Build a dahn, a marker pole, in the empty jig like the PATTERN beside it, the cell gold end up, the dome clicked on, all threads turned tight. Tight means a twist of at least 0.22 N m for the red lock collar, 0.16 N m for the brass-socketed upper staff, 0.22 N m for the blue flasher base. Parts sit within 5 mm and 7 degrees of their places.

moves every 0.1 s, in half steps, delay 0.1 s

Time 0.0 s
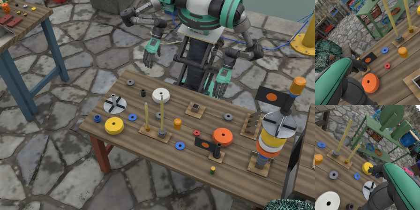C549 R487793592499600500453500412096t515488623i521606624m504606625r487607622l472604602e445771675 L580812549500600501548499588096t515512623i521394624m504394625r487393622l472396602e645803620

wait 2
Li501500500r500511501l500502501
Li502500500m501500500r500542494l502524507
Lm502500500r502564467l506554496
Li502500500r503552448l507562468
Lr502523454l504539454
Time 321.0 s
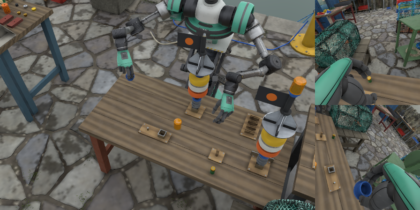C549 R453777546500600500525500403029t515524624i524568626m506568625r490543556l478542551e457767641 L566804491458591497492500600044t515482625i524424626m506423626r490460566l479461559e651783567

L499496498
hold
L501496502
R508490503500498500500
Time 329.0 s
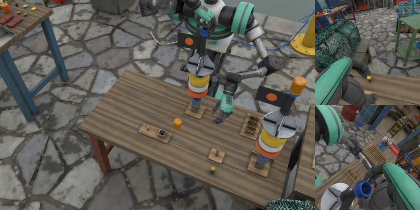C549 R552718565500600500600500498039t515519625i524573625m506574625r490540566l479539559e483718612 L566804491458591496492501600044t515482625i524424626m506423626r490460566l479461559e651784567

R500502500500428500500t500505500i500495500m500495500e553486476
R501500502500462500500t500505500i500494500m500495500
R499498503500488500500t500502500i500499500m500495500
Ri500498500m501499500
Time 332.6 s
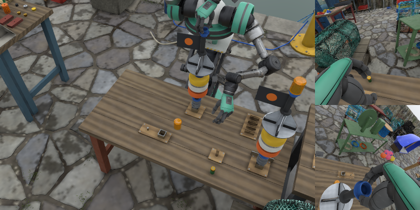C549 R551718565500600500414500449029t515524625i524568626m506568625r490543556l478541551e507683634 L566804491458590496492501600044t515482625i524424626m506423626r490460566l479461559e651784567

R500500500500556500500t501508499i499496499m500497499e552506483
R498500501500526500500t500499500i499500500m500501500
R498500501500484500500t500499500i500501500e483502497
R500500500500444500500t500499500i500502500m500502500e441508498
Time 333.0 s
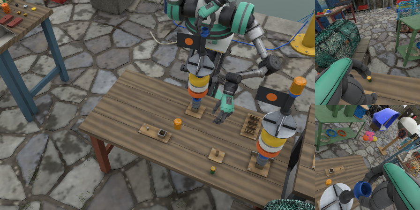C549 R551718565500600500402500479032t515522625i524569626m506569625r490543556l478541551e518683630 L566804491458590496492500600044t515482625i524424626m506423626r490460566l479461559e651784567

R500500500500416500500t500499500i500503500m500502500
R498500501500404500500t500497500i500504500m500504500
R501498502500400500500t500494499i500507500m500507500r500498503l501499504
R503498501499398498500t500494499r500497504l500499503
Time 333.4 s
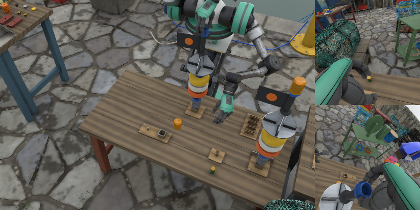C549 R551719565500600500433500425038t515519625i524573626m506572625r490543556l478541551e502685631 L566804491458590496492500600044t515482625i524424626m506423626r490460566l479461559e651784567

R501498502499398498500t500498500r500498506l501498506
R498498501500398500500l500499503
R500498500502398499500r500500503l500500503
R500500500501398497500t500501500r500500502l500500502e445564483
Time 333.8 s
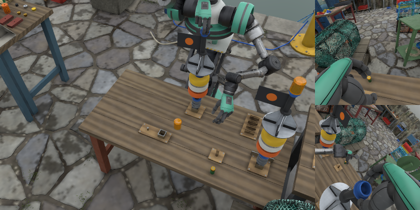C549 R552718565499600500504500400046t515516625i524577626m506577625r490540562l478539556e483695631 L566804491458590496492501600044t515482625i524424626m506423626r490460566l479461559e651784567

R500500500501398497500i500499500r500500502
R499500503499398498500r500500502l501500502
R499500503500398500500r500500502
R500500500500398500500t500501500i500497500m500499500l501500501e518546451
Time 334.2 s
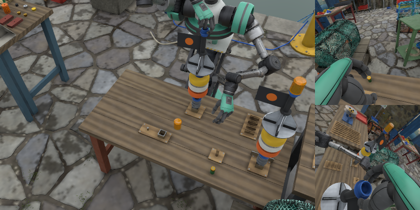C549 R551718565499600500578500437045t515517625i524577626m506577625r490540565l479540559e475713622 L566804491458591496492501600044t515482625i524424626m506423626r490460566l479461559e651784567

R500500500502398499500t500505500i500494500m500495500
R500500500500398500500i500494500
R500502500500404500500t500505500i500493500m500495500e559516453
R500502500500416500500t500505500i500493500m500495500e561490466
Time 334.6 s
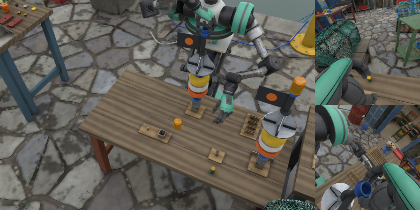C549 R551718565500600500600500499036t515521625i524571626m506573625r490540566l479539559e481718614 L566804491458591496492501600044t515482625i524424626m506423626r490460566l479461559e651784567

R500500500500444500500t500505500i500496500m500495500
Rt499500500i499499499m500495500
R498500501500496500500t499506499i499495499m500498499
Rt500512497i499492498m500495498r500500497l500500498
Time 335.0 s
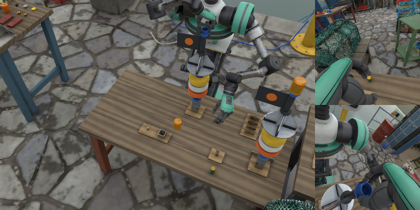C549 R552718565500600500595500531032t516522625i524568626m506569626r490540566l479539559e490717609 L566804491458590496492501600044t515482625i524424626m506423626r490460566l479461559e651784567

Rt500515496i499491498
Rt500513497i499493498m500495498r500500497l500500497
Ri499492498m500494498r500500497
Rr500500497l501501498
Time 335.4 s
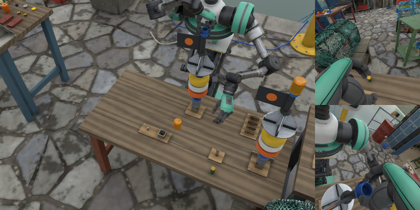C549 R551719565500600500595500532030t516523624i524567626m506569625r490540563l479540557e490717609 L566804491458590496492500600044t515482625i524424626m506423626r490460566l479461559e651784567

Rt500513497r500500497l501501498
R500498500500522500500t500514497r500500497l500501498
R501498502500554500500l500500498e452492530
R501498502500580500500t501515496i498492497m500493497r500501497l500500498
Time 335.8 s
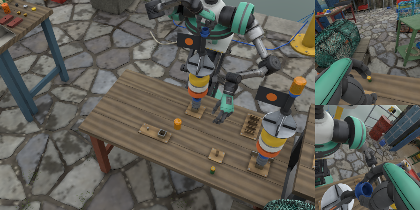C549 R552719565500600501598500520029t515524624i524566626m506569625r490540559l479541554e489718609 L566804491458590496492500600044t515482625i524424626m506423626r490460566l479461559e651784567

R501498502500594500500t502517496i498491498m499492497l500501498
R500498500498602501500t503517496l500501498e449466560
R502498499498602501500r499501499
R504498498500602500500r499501499e484444559
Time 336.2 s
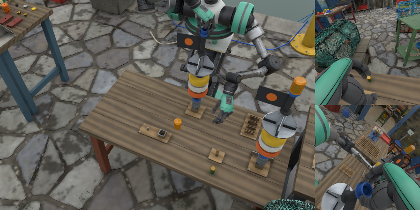C549 R552719565499600500583501444029t514524624i524566626m506569625r490541557l478541552e475710623 L566804491458590496492500600044t515482625i524424626m506423626r490460566l479461559e651784567

R504498498500602500500t503515497i499492498m500493498
R502498499500602500500t503517496m500492498r500502499
R501498497500602500500t503516496e543430537
R501500497498604501500t502512497i499494498m500494498
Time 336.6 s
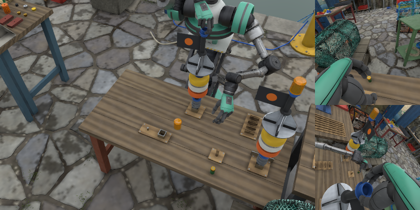C549 R552719564500600501522501402029t515524624i524566626m506569625r490543556l478541551e479697633 L566804491458590496492500600044t515482625i524424626m506423626r490460566l479461559e651784567

R499500498498604501500
R499500498500602500500t502513497i498493498e586446507
R498500496500602500500t503516496m500493497
R499500498501602502500t503513497i499494498m500495498
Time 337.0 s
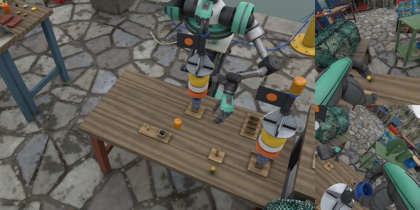C549 R552719564501600500456500410029t515523624i524566625m506569625r490543556l478541551e491687635 L566804491458590496492500600044t515482625i524424626m506423626r490460566l479461559e651784567

R499500498501602502500i499494499e601482479
R499500498500594500500t502514497e583502466
R498500501500584500500m500494498e572510469
R497500499500556500500t501506499i499497499m500497499e556504488
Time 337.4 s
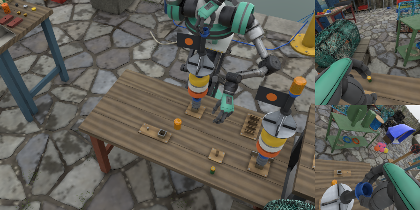C549 R552719564500600500407500462029t515523624i524566626m506569625r490543556l478541551e511683631 L566804491458590496492501600044t515482625i524424626m506423626r490460566l479461559e651784567

R498500501500526500500t500499500i500500499m500501500
R499500503500484500500i500501500e481502498
R498500501500444500500t501499500i500502500m500502500e439506499
R498500501500416500500t500498500i500503500m500502500
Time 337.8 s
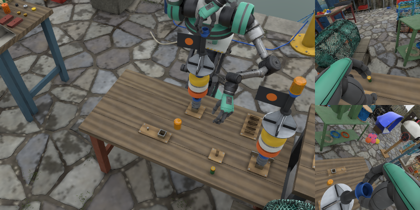C549 R552719564500600500408500462033t516521624i524567626m506571625r490543556l478541551e512685629 L566804491457590496492501600044t515482625i524424626m506423626r490460566l479461559e651784567

R499498503500404500500t500496500i500504500m500504500
R500498504500398500500t499494500i500508500m500505500r500498504l500499502
R502498504499398498500t499494500i500507500l500498505
R501498502499398498500t499498500r500498507l500499504
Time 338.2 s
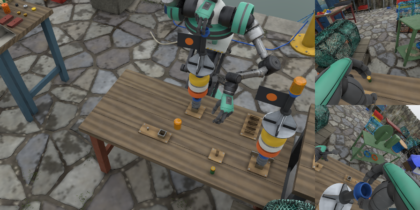C549 R552719564500600500449500414043t515517624i524573626m506575625r490542558l478541552e497687631 L566804491458590496492501600044t515482625i524424626m506423626r490460566l479461559e651784567

R499498503500398500500t500501500r500500504
R499500503500398500500r500500502l501500502
R500500500501398497500m500501500r500500502e442566482
R500500500501398497500r500500502l500500502
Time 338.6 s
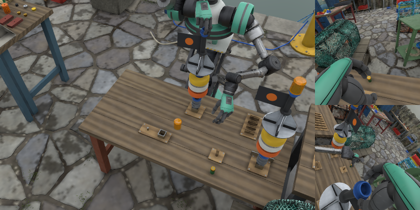C549 R552719565499600500532500405045t515516624i524577625m506576625r490541563l479540557e477702629 L566804491458590496492501600044t515482625i524424626m506423626r490460566l479461559e651784567

R500498500501398497500r500500502l500500502
R498500501502398499500r500500502
R500500500500398500500t500501500i500499500m500499500r500499502l501499502e517546454
R500502500499398498500t500505500i500495500m500496500
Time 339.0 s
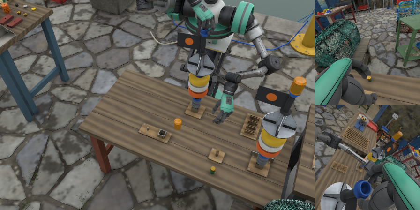C549 R551719565500600500588501453045t515517624i524577625m506577625r490541565l478540559e476715619 L566804491458591496492500600044t515482625i524424626m506423626r490460566l479461559e651784567

R500500500500398500500
R500500500500404500500t500505500i500495500m500496500e563512451
R501502502500416500500t500504500i500495500m500496500e558488469
R501500502500444500500t500504500i500499500m500496500
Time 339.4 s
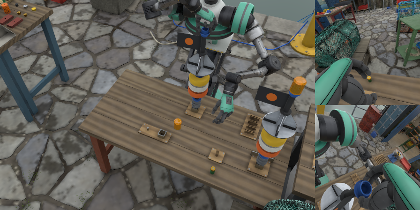C549 R551719565500600500599500515036t515522624i524572626m506573625r490540566l479539560e485719611 L566804491458590496492500600044t515482625i524424626m506423626r490460566l479461559e651784567

Rt500504500m500496500
R498500501500496500500t500499500m500496501
Rt500502500i499497500m500499500
Rt500509498i499494499m500497499r500500498l500500499
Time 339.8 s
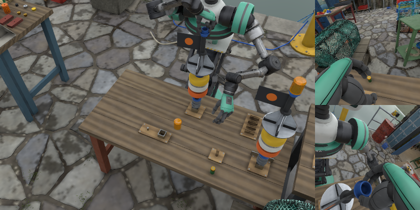C549 R551719565501600500595499532033t515522625i524571626m506569626r490540566l479539560e490717609 L566804491458590496492501600044t515482625i524424626m506423626r490460566l479461559e651784567

Rt501517496i499491498m500495497r500500497l500500497
Rl501500497
Ri499491498m500493498r500500497
Rt501513497i499492498m500494498r500500497l501501497
R498498501500522500500t501512498m500494499
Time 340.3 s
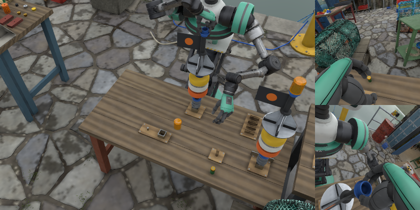C549 R551719565500600500595500531030t515525624i524570625m506569625r490540563l479539557e490717609 L566804491458590496492500600044t515482625i524424626m506423626r490460566l479461559e651784567

R498498501500554500500t501512497r500500497
R499498503498580501500t502514496m500494498r500500497l500500498e437488544
R499498503500594500500t503516496i499492498m500493497l500500498
R499498503500602500500t503518495i499491498m500492497r500501497l500500498e447464564
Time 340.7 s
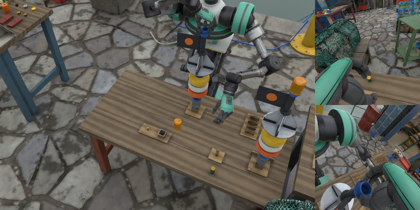C549 R551719565500600500600500497030t514525624i524570625m506569625r490540560l479540554e482716614 L566804491458590496492500600044t515482625i524424626m506423626r490460566l479461559e651784567

R501498502500604500500l500501498
R501498502500602500500
R500498500498602501500r499501499e502438555
R500498500498602501500
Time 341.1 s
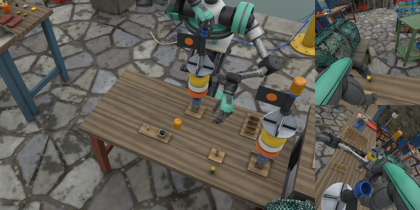C549 R551719565500600501571501429029t515525624i524570625m506569625r490541557l479541551e474708626 L566804491458590496492500600044t515482625i524424626m506423626r490460566l479461559e651784567

R503498501500602500500r499502499l500501500
R503498501500602500500e560430526
R502500499500604500500
R502500499500604500500
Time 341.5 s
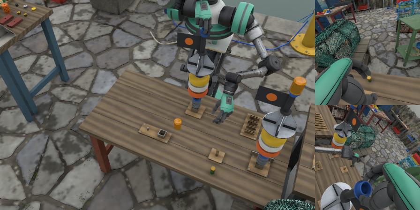C549 R551719565500600501503501400029t515525624i524569625m506568625r490542556l478542551e482693634 L566804491458590496492501600044t515482625i524424626m506423626r490460566l479461559e651784567

R502500499501602502500e597454497
R499500498501602502500
R500500500501602502500
R502500499500594500500
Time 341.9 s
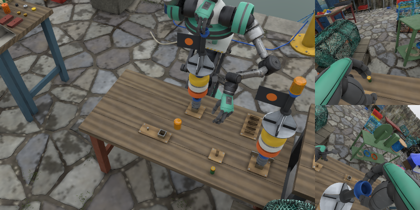C549 R551719565500600500432500426029t515525624i524569625m506568625r490543556l478542551e501684634 L566804491458590496492501600044t515482625i524424626m506423626r490460566l479461559e651784567

R502500499500584500500t503516496m500493498
R500500500500558500500t502507498i499496499m500497499e556504486
R498500501500526500500t500499500i500501500m500501500
R498500501500482500500t500499500e484500499
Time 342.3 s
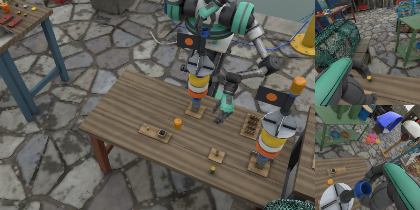C549 R552719564500600500402500479030t515524624i524570625m506569625r490543556l478542551e518684630 L566804491458590496492500600044t515482625i524424626m506423626r490460566l479461559e651784567

R498500501500444500500t500499500i500502500m500502500
R498500501502418499500t500499500i500502500m500502500
R500498500500404500500t499497500i500504500m500504500
R500498500500398500500t500494500i500505500m500506500r500500503l501498502
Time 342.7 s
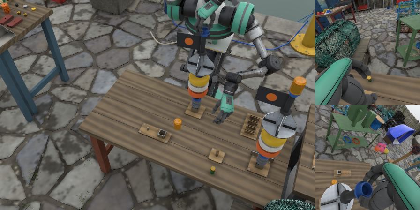C549 R552719565500600500415500447034t515522624i524572625m506571625r490543556l478542551e508684631 L566804491458590496492501600044t515482625i524424626m506423626r490460566l479461559e651784567

R501498502500396500500t500494500r500499504l501497503e401532513
R501500502499398498500t500497500r500498507l501498506
R501500502499398498500l500500504
R498498501501398497500r500500503l500500503e426560489
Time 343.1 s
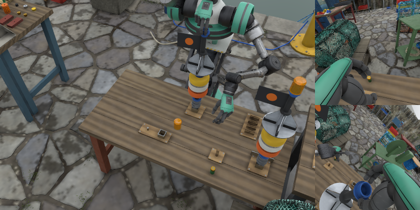C549 R552719565499600500485500401046t515516624i524576625m506577625r490541562l479539556e483694633 L566804491458590496492500600044t515482625i524424626m506423626r490460566l479461559e651784567

R498498501501398497500i499500500r500500502l500500502
R500500500499398498500r500500502
R500500500499398498500l500500502
R500500500502398499500e498558454
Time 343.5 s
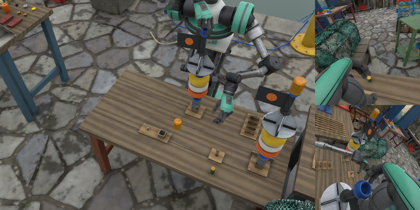C549 R552719565500600500557500418045t515516624i524576625m506577625r490541565l478539558e474708626 L566804491458590496492501600044t515482625i524424626m506423626r490460566l479461559e651784567

R498500501502398499500t500501500i500499500m500499500r500499501
R498500501500398500500t500505500i500495500m500496500
R500500500500398500500
R500500500500404500500t500505500i500495500m500496500l501500500e560516450
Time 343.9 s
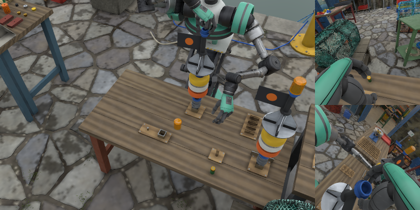C549 R551719565500600500598500480041t515519624i523574625m506575625r490540566l478539559e481717614 L566804491458590496492501600044t515482625i524424626m506423626r490460566l479461559e651784567

R500502500500416500500t500504500i500495500m500496500
R500500500500444500500t500504500i501500500m500496500
R501500502t500504500i500501500m500496500
R499500503500496500500t500499500m500499500
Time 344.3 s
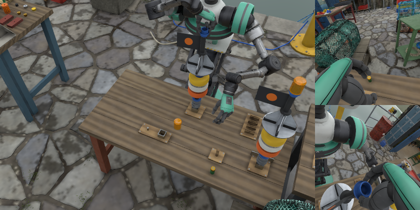C549 R552719565500600500595500531033t515523625i524571625m506570625r490540566l479539559e490718608 L566804491458590496492500600044t515482625i524424626m506423626r490460566l479461559e651784567

Rt500505499i499496499m500498499
Rt501511497i499492498m500495498r500500497l500500498
Rt501518495i499490498m500492497
Rt501512497i500494499m500495498r500500497l501500497
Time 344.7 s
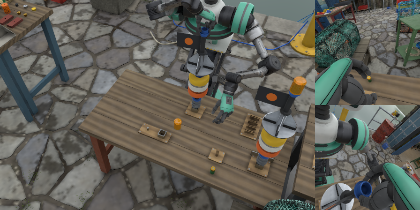C549 R551719565500600500595500532030t515524624i523570625m506570625r490540565l479539558e490718608 L566804491458590496492501600044t515482625i524424626m506423626r490460566l479461559e651784567

Rt501510498m500495499r500500497l501501497
hold
Rr500500497l500500498
R500498500500510500500r500501497l500500498
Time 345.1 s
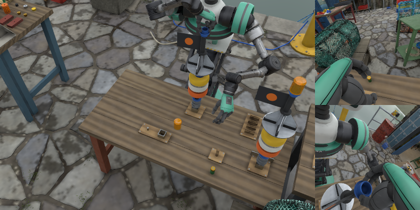C549 R551719565500600500595500531030t515525624i524570625m506570625r490540561l479540555e490718608 L566804491458590496492500600044t515482625i524424626m506423626r490460566l479461559e651784567

R500498500500538500500
R498498501500568500500r500501497l500501498e442492537
R499498503500588500500t502511497i499494499m500494498l500501498
R499498503498598501500t502513497i499493499m500493498r500501498
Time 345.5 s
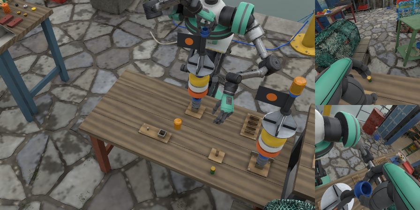C549 R551719565500600501600500497030t515525624i524570625m506570625r490541558l478540553e480717615 L566804490457590496492500600044t515482625i524424626m506423626r490460566l479461559e651784567

R501498502500602500500t502515496i498492498l500501499e453462563
R503498501500604500500r500501499l500501499
R502498499500602500500r500501499
R500498500498602501500
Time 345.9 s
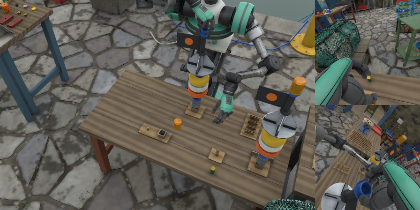C549 R552719565500600501577501436030t515525624i524569625m506569625r490542557l478541551e474710624 L566804491458590496492500600044t515482625i524424626m506423626r490460566l479461559e651784567

R500500500498602501500t502513497i499493499r499501499e529430541
R501500502500602500500
R503500501500604500500t502510498i499495499m500495498
R502500499501604502500t502511497i499494498e580438510
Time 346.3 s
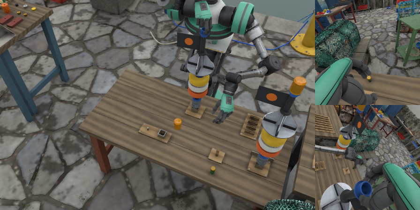C549 R552719565501600500502500400030t515525624i524569625m506569625r490543556l478542551e483693633 L566804491458590496492501600044t515482625i524424626m506423626r490460566l479461559e651784567

R501500497501602502500t502513497i499493498m500494498
R502500499500602500500t502516496i499492498m500493498e598458495
R500500500500602500500
R500500500500598500500
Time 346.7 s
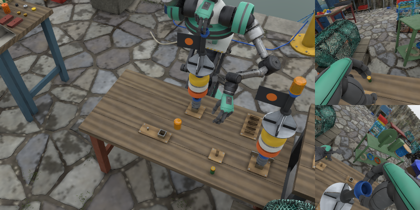C549 R552719565500600500432500427030t515524624i524569625m506569625r489543556l478542551e503684633 L566804491458590496492501600044t515482625i524424626m506423626r490460566l479461559e651784567

R499500498501590502500t502515497i499493499
R499500498501572502500t501509498i499496499m500496499e573500485
R500500500500542500500t500502500i500499500m500499500
R501500502500506500500t500499500i500501500m500501500
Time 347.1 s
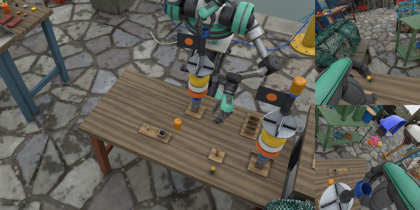C549 R552719565500600500403500478030t515524624i524569625m506569625r489543556l478542551e517684629 L566804491458590496492500600044t515482625i524424626m506423626r490460566l479461559e651784567

R498500501500462500500t500499500i500502500m500501500
R497500499500428500500t500499500i500502500m500502500
R498500501499408498500t500498500i500503500m500503500
R501500502499400498500t500495500i500505500m500506500r500499502l500499501
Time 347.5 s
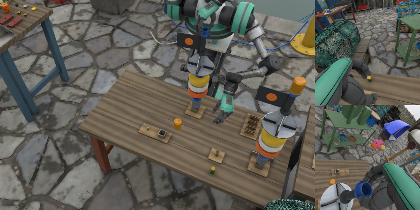C549 R552719565500600500415500447035t515522624i524571625m506571625r489543556l478542551e505684632 L566804491457590496492500600044t515482625i524424626m506423626r490460566l479461559e651784567

R499498503500398500500t500494500r500498506l501497503
R501498502500398500500t500496500i500503500r500499504l500499504
R500498500499398498500r500499503l501499503e412548503
R498498501499398498500r500499505l500501504
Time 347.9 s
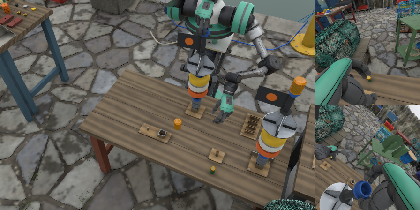C549 R552719565500600500467500406045t515517624i524576625m506576625r490541560l478540554e490689633 L566804491458590496492501600044t515482625i524424626m506423626r490460566l479461559e651784567

R499498503500398500500i500501500l501499505
R499500503502398499500r500500504e452566475
R500500500501398497500
R499500498501398497500r500500501
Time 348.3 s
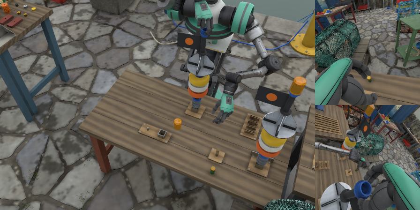C549 R552719565499600500550501413046t515516624i524577625m506577625r490540565l478539559e474706628 L566804491458590496492501600044t515482625i524424626m506423626r490460566l479461559e651784567

R497500499500398500500
R500500500500398500500t500504500i500497500m500496500e526542447
R500500500500398500500t500505500i500496500m500495500
R501500502500402500500t500505500i500496500
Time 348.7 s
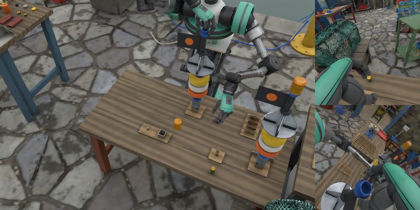C549 R551719565500600500596500471042t515518624i524576625m506575625r490540566l479539559e479716616 L566804491458591496492501600044t515482625i524424626m506423626r490460566l479461559e651784567

R500502500500410500500t500504500i500496500m500495500
R500502500500428500500t500504500i500496500m500495500
R501500502500462500500t500504500i500496500m500501500
R499500503500488500500t500501500i500496500
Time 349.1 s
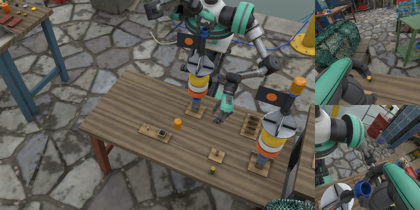C549 R552719565500600500595500530033t515522624i524571625m506569625r490540566l479539559e490719608 L566804491458590496492500600044t515482625i524424626m506423626r490460566l479461559e651784567

Rt500501500i499500500m500499500
Rt500508498i499497499m500494499r500501499l500500499
Rt501512497i499496499m500492498r500500497l501500497
hold
